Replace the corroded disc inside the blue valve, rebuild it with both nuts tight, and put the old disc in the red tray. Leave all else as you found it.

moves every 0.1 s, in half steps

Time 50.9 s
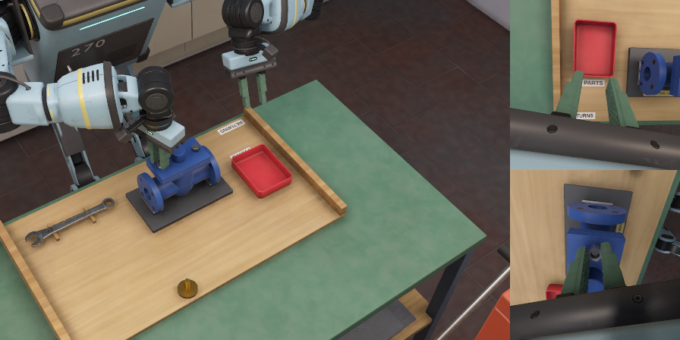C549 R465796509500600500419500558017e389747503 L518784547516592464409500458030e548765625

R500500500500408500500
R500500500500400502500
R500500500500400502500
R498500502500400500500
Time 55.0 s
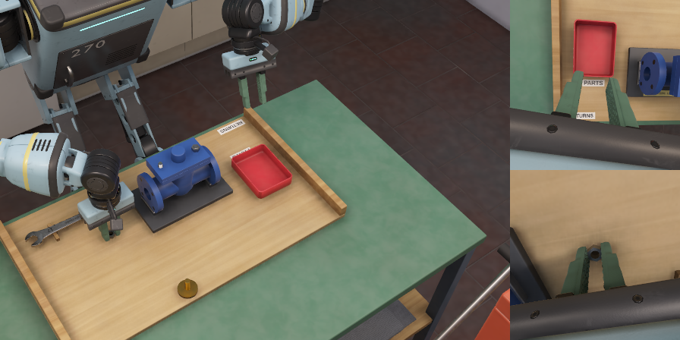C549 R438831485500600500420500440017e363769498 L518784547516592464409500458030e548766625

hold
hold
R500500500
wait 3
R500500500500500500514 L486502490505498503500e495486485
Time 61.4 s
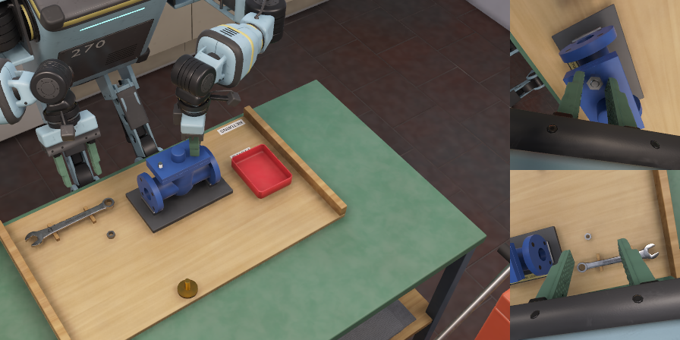C549 R429783486521592468416500445056e343752502 L484796522500600500486500401027e522754588

L500500500500604500500
L500500500502604500500
L500500500502606500500
L500500500500606502500
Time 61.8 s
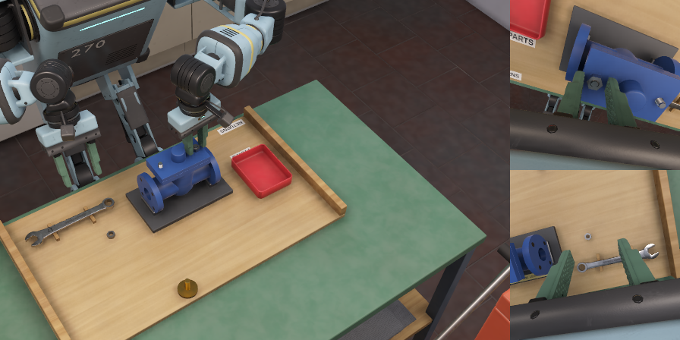C549 R429783486521592468416500445056e343752502 L485796522500600500426501433027e521755588

L500500500500606502500
L500500500500606500500
L500500500500606500500
L500500500502604500500
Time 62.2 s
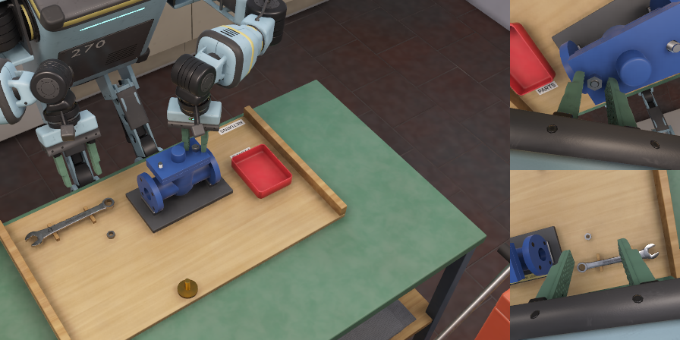C549 R429783486521592468416500445056e343752502 L484796522500600500400500508027e522756588

L500500500502604500500
L500500500500604500500
L500500500500604500500
L500500500502604500500
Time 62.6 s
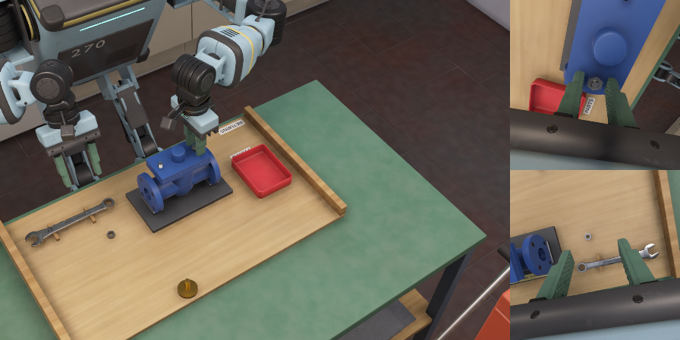C549 R429783486521592468416500445056e343752502 L485796522500600500444501583027e522756588

L500500500502608500500
L500500500502606502500
L500500500502606502500
L500500500500606500500
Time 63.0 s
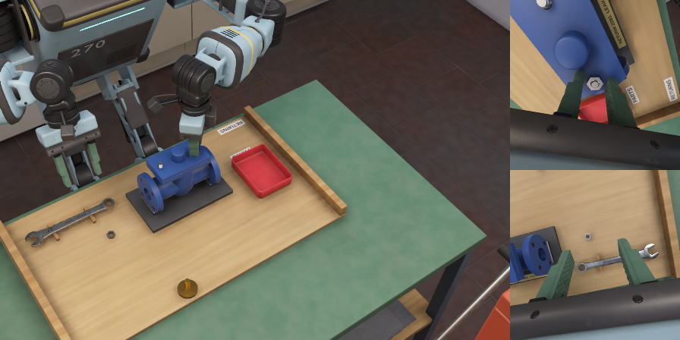C549 R429783486521592468416500445056e343752502 L485796522500600500511500599027e521757588

L500500500500606500500
L500500500500606500500
L500500500502604500500
L500500500502604500500
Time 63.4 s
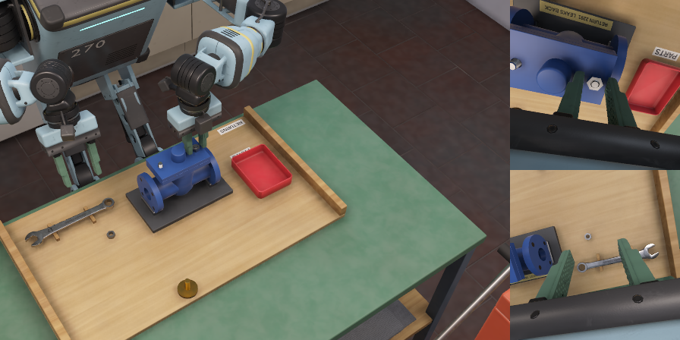C549 R429783486521592468416500445056e343752502 L485796522500600500585500552027e522757588

L500500500500580502500
L500500500500538500500
hold
hold
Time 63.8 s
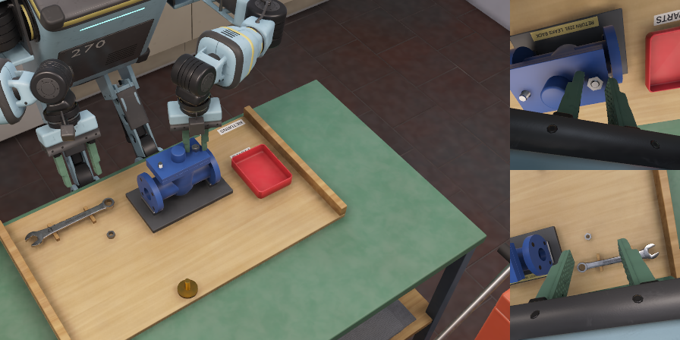C549 R429783486521592468416500445056e343752502 L485796522500600500598500517027e522757588

hold
L500500500500500500473
hold
hold
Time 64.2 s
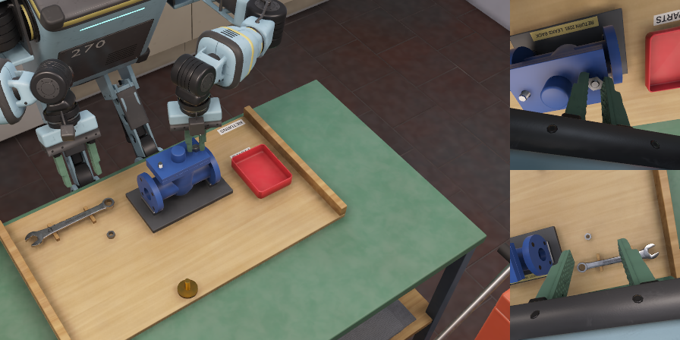C549 R429783486521592468416500445056e343752502 L485796522500600500598500518017e522757588

hold
L500500500500474500500
L500500500500430500500
L500500500500402500500
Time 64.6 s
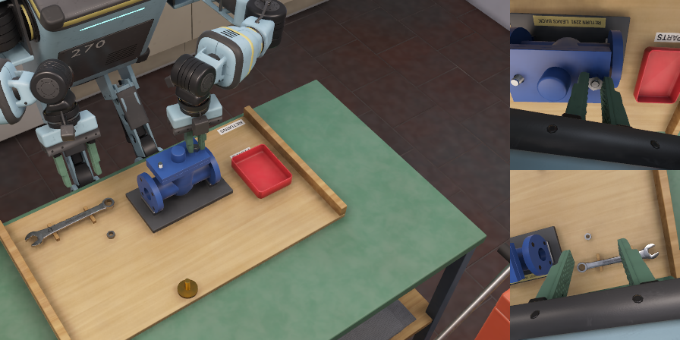C549 R429783486521592468416500445056e343752502 L485796522500600500587500550016e522757588

L500500500498392500500
L500500500498392500500
L500500500498392500500e503492504
L500500500498390500500
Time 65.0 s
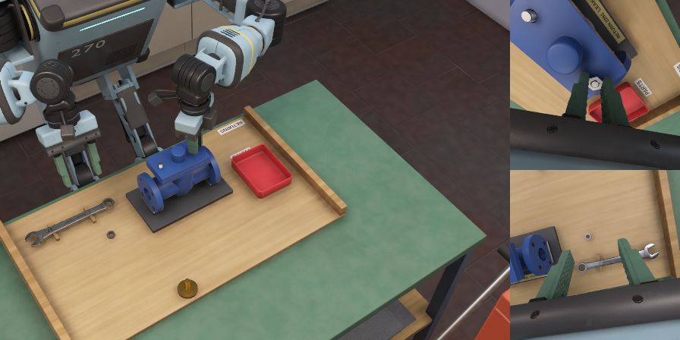C549 R429783486521592468416500445056e343752502 L485796522500600500522500598016e522756588

L500500500498392500500
L500500500500390500500
L500500500500392500500
L500500500500392498500
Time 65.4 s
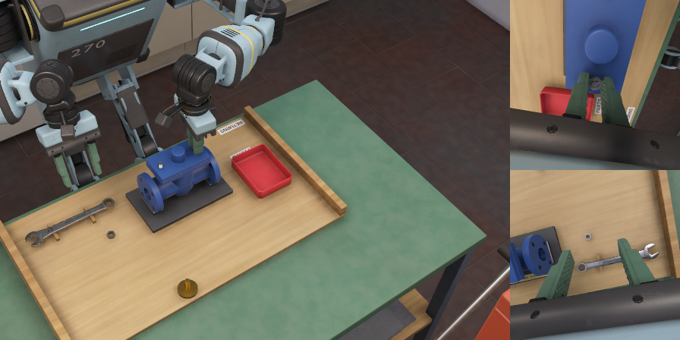C549 R429783486521592468416500445056e343752502 L485796522500600500443500582016e522756588

L500500500498392498500
L500500500498392498500
L500500500498390500500
L500500500500392500500
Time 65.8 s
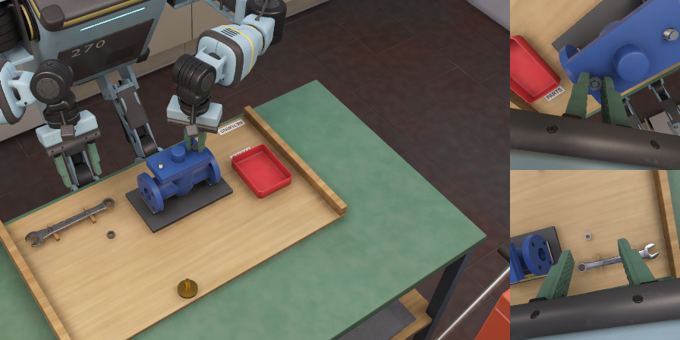C549 R429783486521592468416500445056e343752502 L485796522500600500401500513016e522756588

L500500500500392500500
L500500500498390500500
L500500500498390498500
L500500500500392498500e501488504
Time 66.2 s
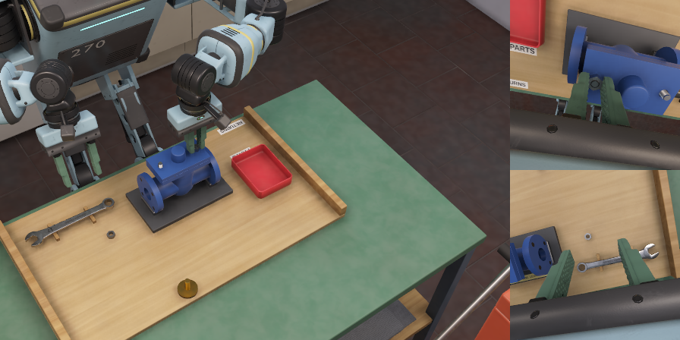C549 R429783486521592468416500445056e343752502 L485796522500600500424500435016e522755588

L500500500500392500500
L500500500500390500500
L500500500498392500500
L500500500498392500500
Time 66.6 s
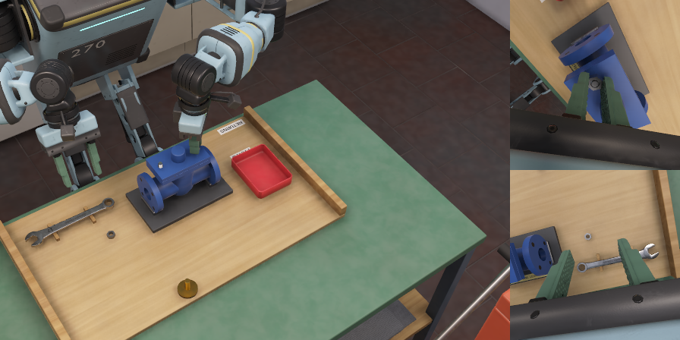C549 R429783486521592468416500445056e343752502 L485796522500600500496500400016e522753588

L500500500500390500500
L500500500500406500500
L500500500500432498500
L500500500500454498500
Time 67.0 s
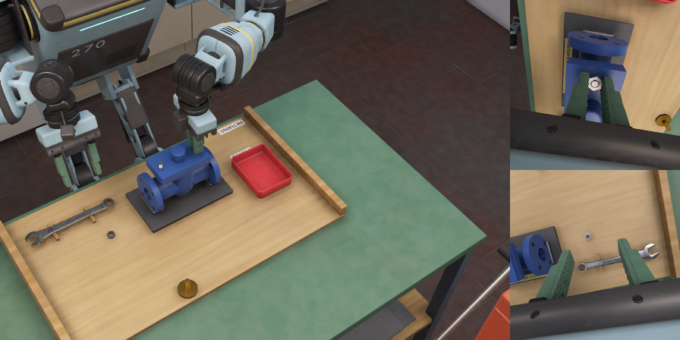C549 R429783486521592468416500445056e343752502 L485795522500600500556500417016e522753588

L500500500500472500500
L500500500500484500511
hold
hold
